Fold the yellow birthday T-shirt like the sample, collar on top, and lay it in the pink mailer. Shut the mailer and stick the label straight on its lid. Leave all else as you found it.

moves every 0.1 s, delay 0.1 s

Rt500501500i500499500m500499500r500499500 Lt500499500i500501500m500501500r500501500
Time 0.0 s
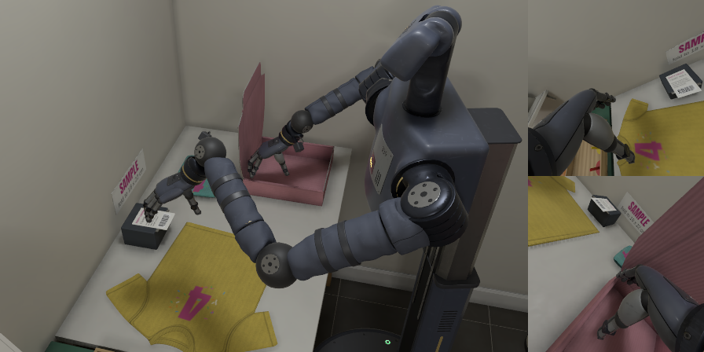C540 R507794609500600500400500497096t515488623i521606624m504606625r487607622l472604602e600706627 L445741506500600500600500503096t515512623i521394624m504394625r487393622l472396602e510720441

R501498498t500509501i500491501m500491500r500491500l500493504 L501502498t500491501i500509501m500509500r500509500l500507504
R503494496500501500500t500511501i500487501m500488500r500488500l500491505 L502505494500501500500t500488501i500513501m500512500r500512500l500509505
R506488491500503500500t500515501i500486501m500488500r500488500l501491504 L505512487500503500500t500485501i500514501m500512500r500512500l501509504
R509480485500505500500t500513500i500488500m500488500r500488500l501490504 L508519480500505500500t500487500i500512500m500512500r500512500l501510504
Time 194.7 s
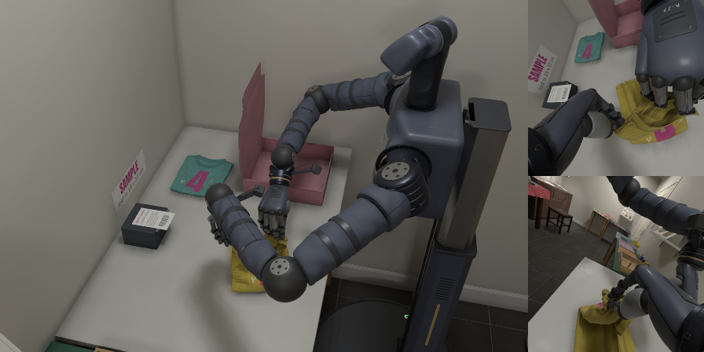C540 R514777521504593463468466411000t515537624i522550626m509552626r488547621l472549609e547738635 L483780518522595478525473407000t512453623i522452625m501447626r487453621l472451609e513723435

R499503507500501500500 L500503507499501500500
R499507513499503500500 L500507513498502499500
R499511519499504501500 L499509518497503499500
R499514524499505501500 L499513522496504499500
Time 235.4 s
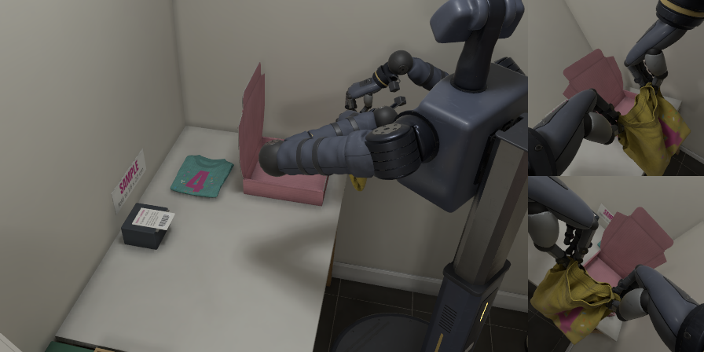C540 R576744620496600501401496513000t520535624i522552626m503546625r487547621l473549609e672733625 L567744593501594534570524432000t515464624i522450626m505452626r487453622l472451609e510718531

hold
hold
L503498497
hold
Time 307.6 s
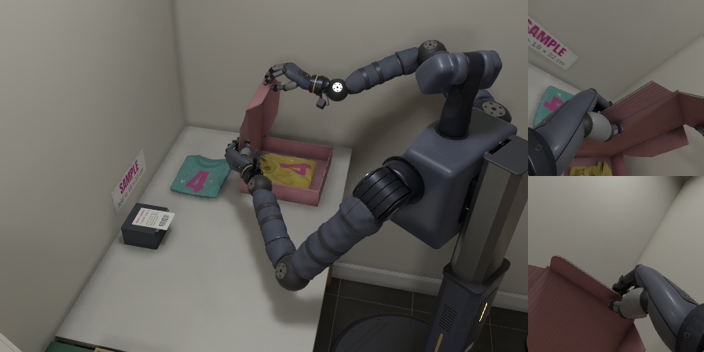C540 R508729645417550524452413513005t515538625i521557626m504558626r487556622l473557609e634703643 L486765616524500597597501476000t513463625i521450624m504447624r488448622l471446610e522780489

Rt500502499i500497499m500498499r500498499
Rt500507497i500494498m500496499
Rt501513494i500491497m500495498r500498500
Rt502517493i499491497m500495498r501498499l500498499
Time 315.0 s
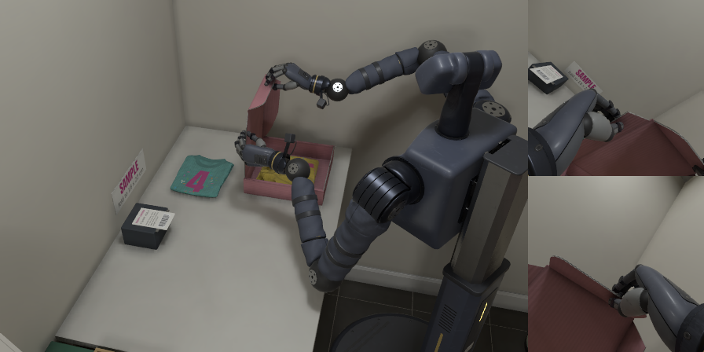C540 R508730646417550524452413513000t515541624i521554625m504555624r487555621l472554609e635703643 L490749602470500595595500530000t515460624i521447625m504445625r487444622l472445610e545792498

L508500504500488500500e503498516
L508500505500488499500e501497517
L509500506501489499500e499497519
L509500507501489499500e498496520
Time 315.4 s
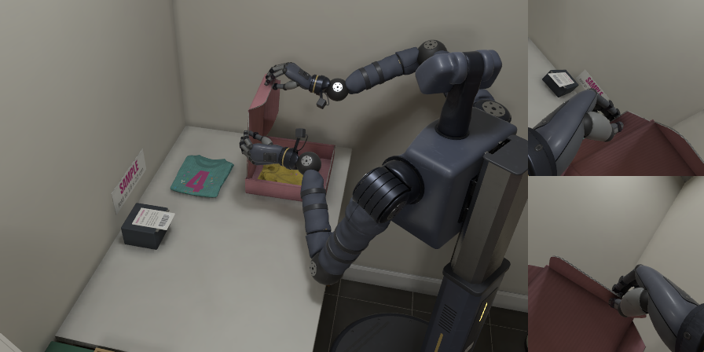C540 R508729646417550524452413513000t514541624i520554625m504555625r487555621l472554610e635703643 L492749602453500588588501547000t515459624i521446625m504445625r487443622l472445610e546791504

L508500508500488499500e501495523
L508500508500489499500t502486495r501506498
L508500508501491500500
Rt504514495m500497498l502497499 L507499508501493500500
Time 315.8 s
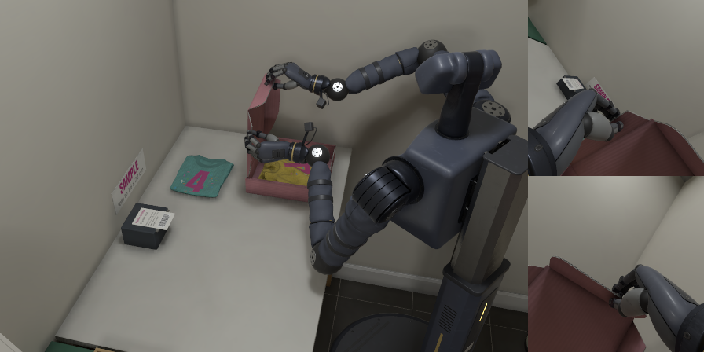C540 R508729646417550525452413513000t514541624i520554625m504555625r487555621l472554610e635703643 L494749604439500579579501561000t515459624i521446625m504445625r487444622l473445610e548790512

L505499507500495499500
hold
L502499504501500500500
hold
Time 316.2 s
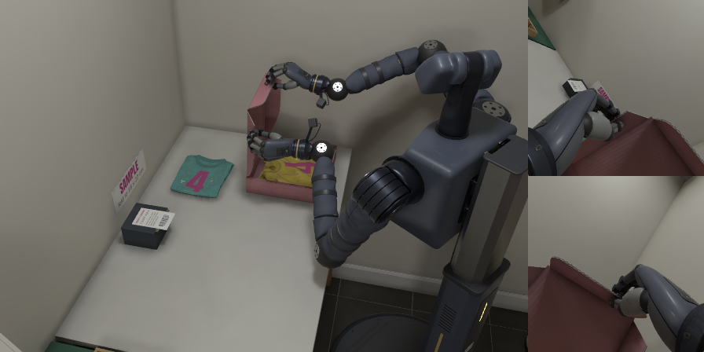C540 R508729646417550525452413513000t514541624i520554625m504555624r487555621l472554610e635703643 L495749604435500576576501565000t515458624i521445625m504445625r487444622l472446609e550789516

hold
hold
Rt505514495 L502499504t501493498i500505498m500503499r501503499l501501500
L503499504t499500500i500501500m500501500r500500501l500499500
L504499505t500502500i500499500m500498500r500498500l500498500
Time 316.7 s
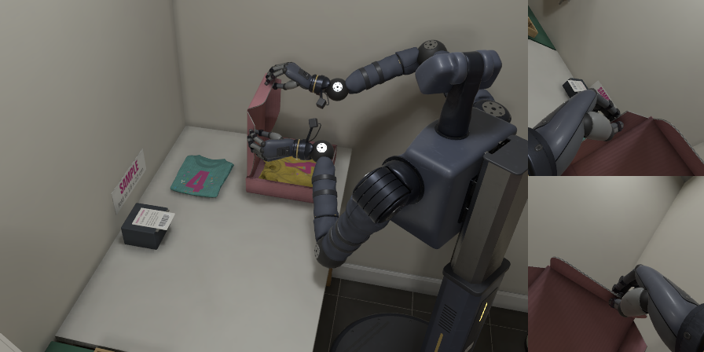C540 R508729646417549525452413513000t514541624i520554625m504555624r487555621l472553610e635703643 L496749605435500576576501565000t515459624i521445626m504444626r487443623l472446609e550789516

L504499505501502500500t500503500i500498500m500497500r500497499l500498500
L504499505t500504500i500497499m500497499r500496499l500497500
L503500505500502500500t500509500i500494499m500494499r500493499l500492500
L503500505t500516501i499485499m500485499r500486499l501482499
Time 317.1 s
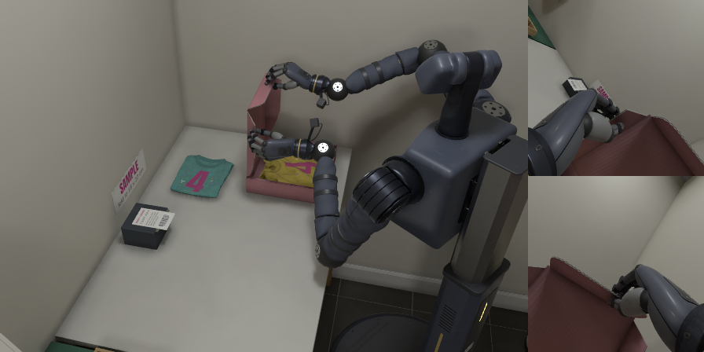C540 R508729646417549525452413513000t515541624i520554625m504555624r487555621l472553610e635703643 L497749605436500577577501564011t515464624i521438626m504438626r487437623l472440610e550789516

L503499505501502500500t500517500i499483498m500486498l502479499
L503499504t500512500i499486498m500486498r501490498l502482498
L503499503i500492498r501494498l502488498
L504500503500501500500i501501500r501497498
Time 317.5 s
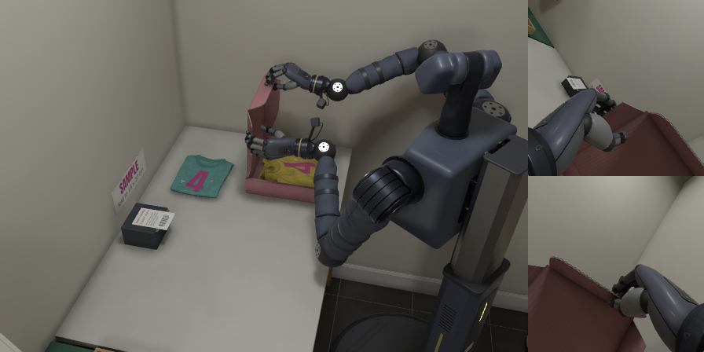C540 R508730646417550524452413513000t515541624i520554625m504555624r487555621l472553610e635703643 L498749607437500578578500563045t515480624i520420624m504420624r487419621l474417608e551789517

Li501505501m500503501r501501499l501497499
L502500501500501500500i501506501m500506501r501502500l501500500
Li500507501m500507501r500503500l498506502
Lm500506501r500504501l498508502
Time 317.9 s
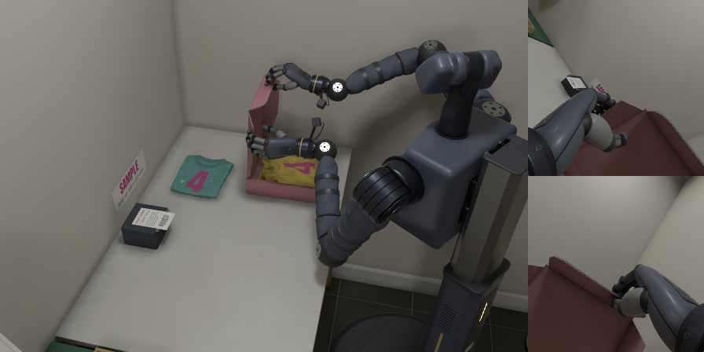C540 R508730645417550524452413513000t515541624i520554625m504555624r487555621l472553610e635703643 L498749607438500578578500562043t515481624i521423625m504422625r488419620l475416608e551789517

Rt505515494l501498499 Li500506500r500506501l499506501
L501500502i500505500m500504500r499505501l499506501
Ll499506501
hold
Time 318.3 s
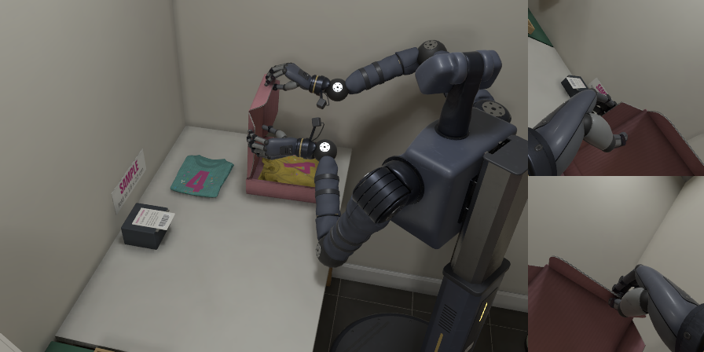C540 R508730645417550524452413513000t515541624i520554625m504555624r487555621l472554609e635703643 L498749607438500578578500562039t515481624i521427626m504426626r487424621l473421609e551789517

Ll499505500
Li499501500r500501500
Lm500501499
Lm501500499
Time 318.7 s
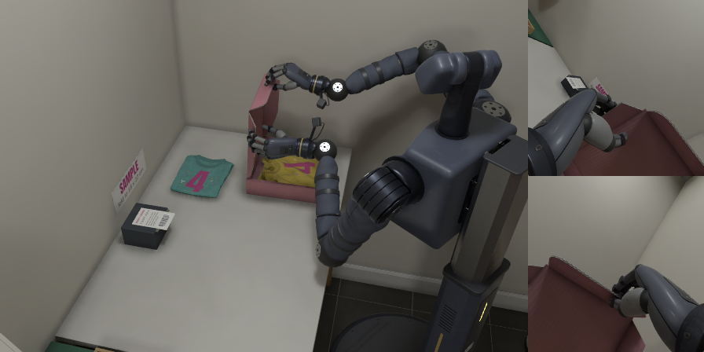C540 R508730645417550524452413513000t515541624i520554625m504555624r487555621l472554609e635703643 L499749607438500578578501562039t515480624i520427626m504426625r487425621l472423609e551789517

L501500501
L502500501i501500500
L505500502m500499500
L508500503
L510500503501501500500i500499499m499499500
L512500504501502500500
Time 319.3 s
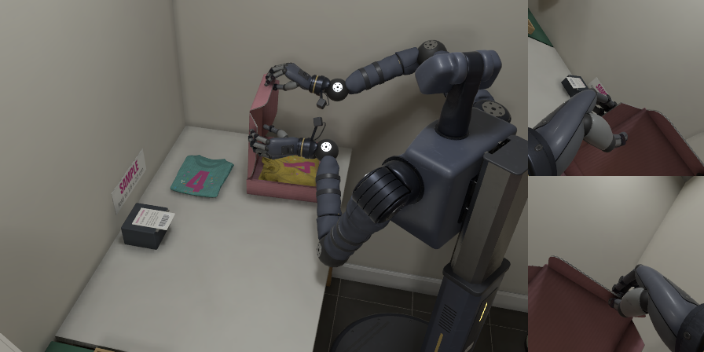C540 R508730646417550524452413513000t515541624i520553625m504555624r487555621l472554610e635703643 L500749607438500578578501562040t515480624i521426626m505425625r487425622l472423609e552790517

L512500506500503500500
L511500507500504500500
L510500508501505500500i500502500m500502500r501502500
Rt506515495i500494498m500498499 L509500508501506500500i500503500e497500499
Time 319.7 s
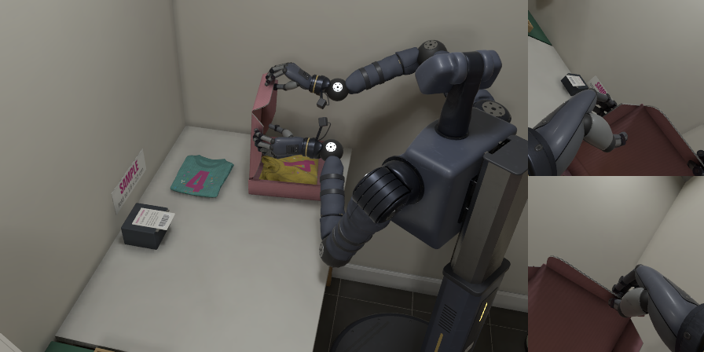C540 R508730646417550524452413513000t515540624i520553625m504555624r487555621l472554610e635703643 L505749609441500581581501559042t515480624i521423625m504423625r487423622l472425609e554790517

L507500508500506500500i500504500r501503500l500499500e496499499
L506499507500505500500i499505500m500504500l500498500e497499500
L505499506500504500500i499506500m500505500r500503500l500497500
L503499505500503500500
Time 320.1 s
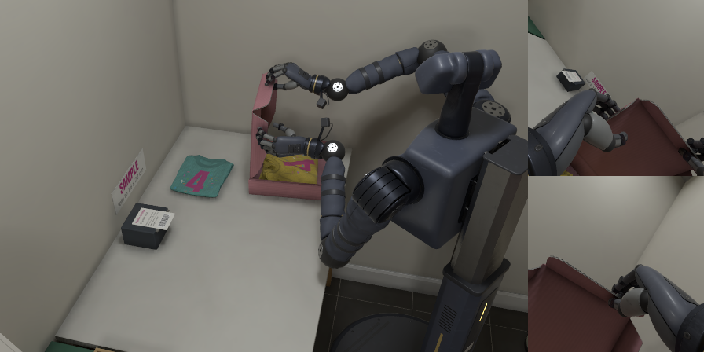C540 R508730646417550524452413513000t515540624i521553625m504555624r487555621l472554610e635703643 L507749611446500584584500554043t515480624i521423626m504422626r488425622l472425609e553790516

L502500505i500507499m500507499
L502500504500502500500
Li500506499m501508498r500499500
Li500506499
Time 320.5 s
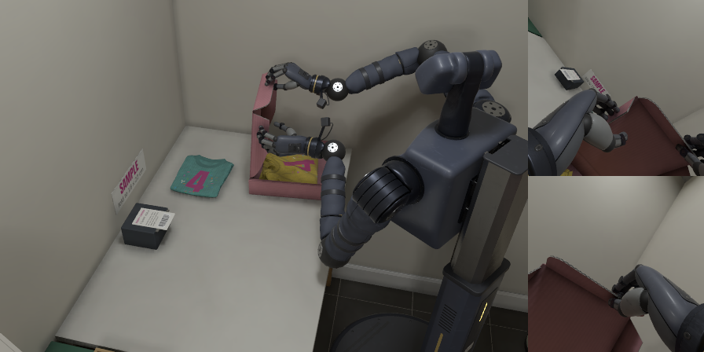C540 R508730646417550524452413513000t515540624i521553625m504555624r487555621l472554610e635703643 L508749612447500585585500553042t515480624i521425625m503422626r488427622l472423609e552790516

L501500502m501509498
hold
Lm500508498
L502499503m500508498
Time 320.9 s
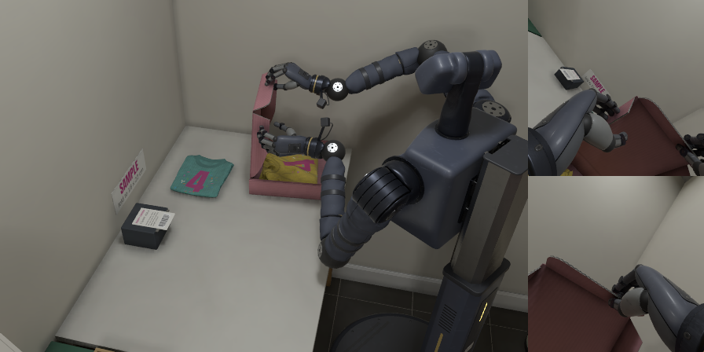C540 R508730646417550524452413513000t515540624i521553625m504555624r487555621l472554610e635703643 L508749612447500585585500553040t515480624i521427625m504424626r488426622l472423609e552790516

L502499504500502500500m500508498
L503500506500503500500i501503500
L503500507500504500500
L503500509500504500500
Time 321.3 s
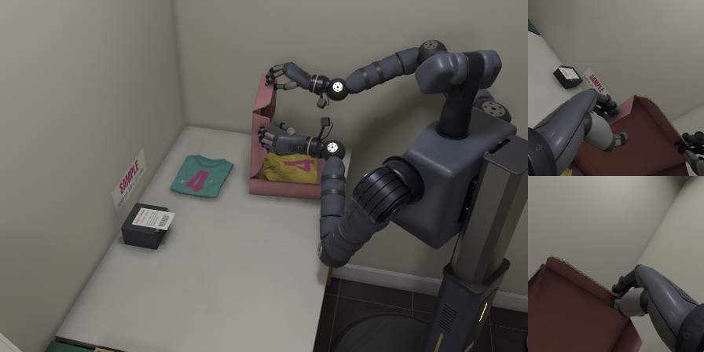C540 R508730646417550524452413513000t515540624i521553625m504555624r487555621l472554610e635703643 L508749613449500586586500551039t515480624i521427625m504427625r488426622l472423609e552790516

L501500510500504500500
L500500510500505500500
L498500509500505500500i499504499m500499500
L496500509500505500500i499504499m500495501
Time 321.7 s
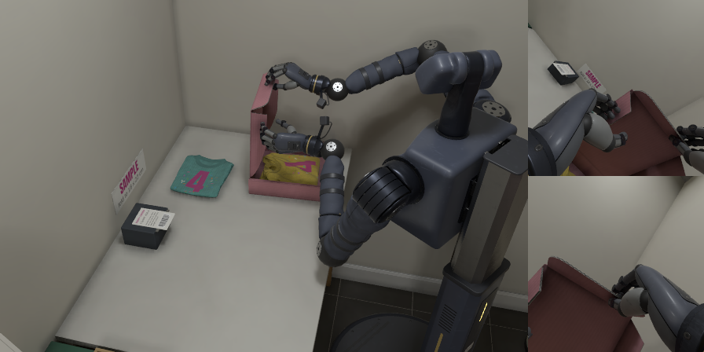C540 R508730646417550524452413513000t515540624i521554625m504555624r487555621l473554609e635703643 L509749617454500589589500546037t515480624i522426625m504431624r488426622l472423609e551789517

L495500508500505500500
L495500506m500496501
L497500504499502500500i500501500m500498501
L498501503499502500500
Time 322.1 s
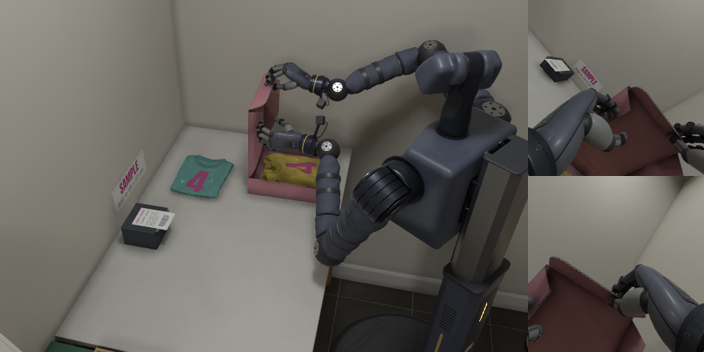C540 R508730646417550525452413513000t515541624i521554625m504555624r487555621l473553609e635703643 L507749619458500591591500542038t515480624i521428625m504426625r488426622l472423609e549789517

hold
Li500499500
Li500499501
hold
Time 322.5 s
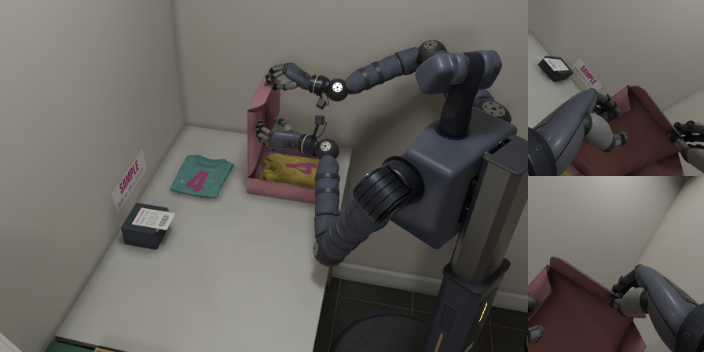C540 R508730646417550525452413513000t516541624i521554625m504555624r487555621l473553609e635703643 L507749619459500591591500541039t515480624i521427625m504426625r488426622l472423609e549789517

Li500499501
Li500499500
hold
Rt506515494m500499500l499499500
